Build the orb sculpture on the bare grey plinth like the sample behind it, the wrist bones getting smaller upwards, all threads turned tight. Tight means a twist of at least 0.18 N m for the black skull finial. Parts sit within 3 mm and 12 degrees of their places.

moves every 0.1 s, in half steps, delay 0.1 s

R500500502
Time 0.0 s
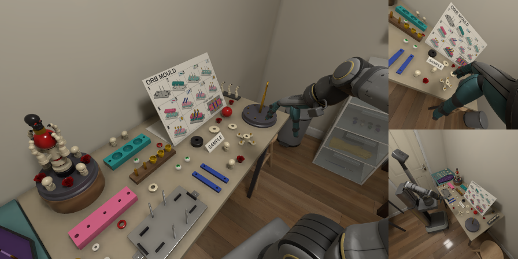C540 R567590362500600500448500585081t513490603i518589604m503590605e577539264

R498496502
R498482502e500482500
R498464502e500464500
R500446502e500448500
R500432502e500442500
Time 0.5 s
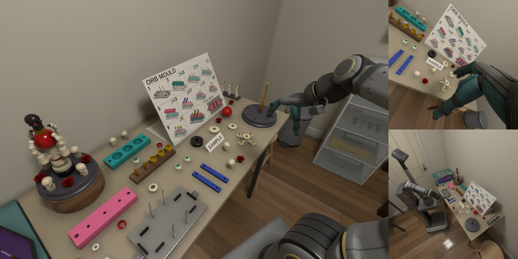C540 R567588362500600500448500585081t513490603i518589604m503590605e577537264

R500430502e500442500
R500436502e500442500
R500442502e500442500
R498444502e500442500
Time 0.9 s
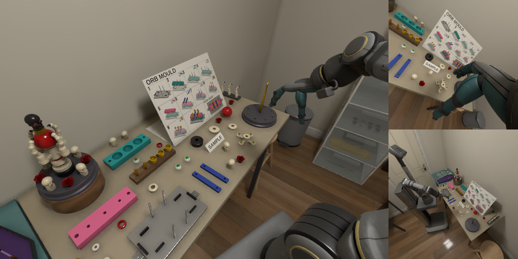C540 R567578362500600500448500585081t513490603i518589604m503590605e577528264

R498444502e500442500
R498452500e500442500
R500468500e500454500
R500484502
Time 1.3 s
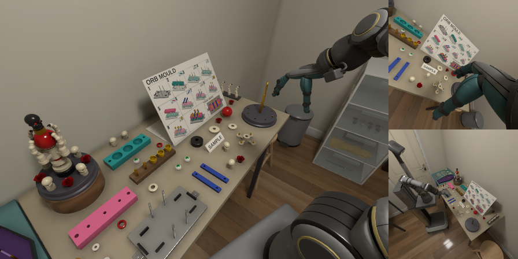C540 R567569362500600500448500585081t513490603i518589604m503590605e577519264

R500494502
hold
hold
hold
Ri499500500m500492500
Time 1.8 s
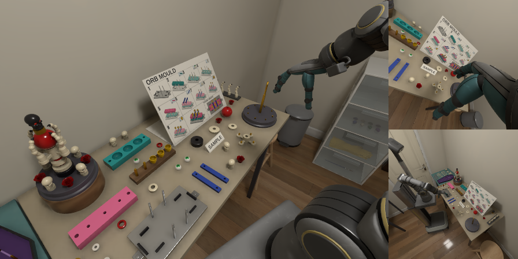C540 R567567362500600500448500585081t513490603i518589604m503590605e577515264

Ri497500500m500471494
Ri496500500m501453476
Ri496500500m502457464
Rm502476467
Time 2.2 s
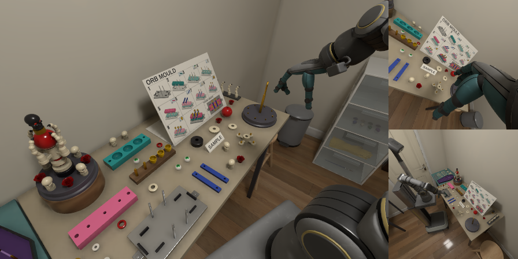C540 R567567362500600500448500585068t513490603i515589604m503551592e577515264

Rm501492481
Rm500498492
Rm500499495
R499504506498502500500t500503501i500496501
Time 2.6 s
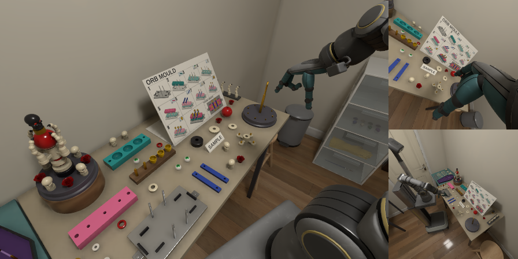C540 R567567362500600500448500585060t513489603i513588604m505537566e577515264

R498522516497508505500t500505501i500495501
R497546531495516509500t500504501i500495501
R493576550492528515500t500505500i500498499
R493596562493534517500t500507501i500499500m500500499
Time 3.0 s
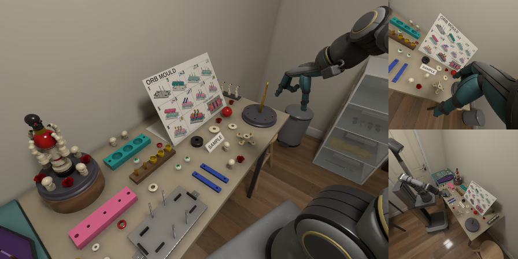C540 R566571365497600498452500588051t513494604i513579607m505536563e576514266

R493596562493536517500t500501500i500507498
R496586555494532515500t500502500i500503498
R497576547494528515500t500516501i500491501m500500499
R498568543496528513500t500501500i500503499m500500501e386494599
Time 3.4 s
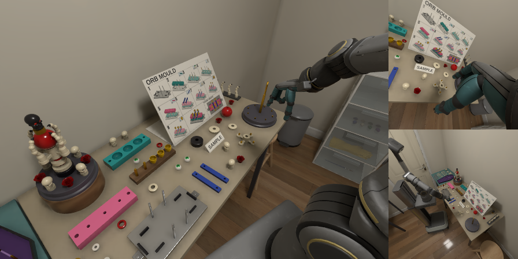C540 R565585373487599495468500595047t513498605i513578607m505536562e571511279

R498576553498532514500t500506501i500501500m500501500e347514627
R496594567499538518500t500515499i500490500m500500498e350538646
R496620580500546524500t500495499i500506498m500501500e385564659
R497640587500550528500t500502500i500501500m500500499e427582657
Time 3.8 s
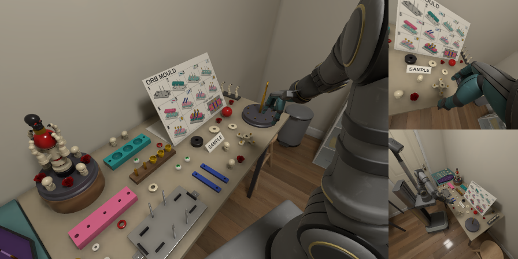C540 R564597382478597496485501599030t513511606i513569608m505537561e550512296

R497644585501552530500t500486499i500512497m500500501e457590640
R496634578502548528500t500492499i500506498e474590619
R494614566504542524500i500503498
R493586550505534519500i500503498m500500501
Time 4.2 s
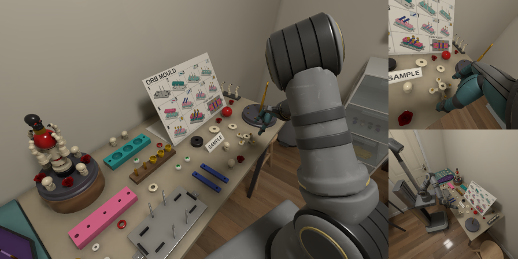C540 R563619395463593503511501599044t513500605i513578607m505537562e540525319

R495558533504524514500i500503498
R495530519i500503498
Ri500503498
Ri500504498
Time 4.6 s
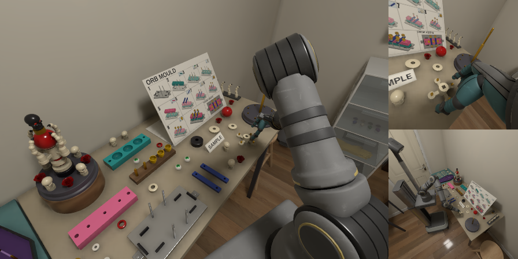C540 R562628400458590510523500597046t513498604i513577607m505537562e539533328

Ri500504498
Ri500504498
Ri500503498
Ri500503498
Ri500503498
Ri500504498
Ri500504498
Ri500504498
Ri500504498
Ri500504498
Ri500503498
Ri500503498 B500500501
Ri500503498 B504500510
Ri500504498 B510500526
